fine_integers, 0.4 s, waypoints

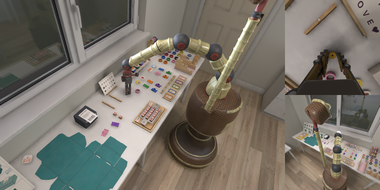R 545 504 24, 0 -1 -100, 95 -31 0, 32. Base. Camera -306 1141 1085, 50 -48 -72, -64 -77 7
54511,50386,2397,25399,18427,-101,3159,0,0,0

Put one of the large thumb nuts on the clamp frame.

54567,50431,2227,25404,18423,-81,1860,-3,-11,-1
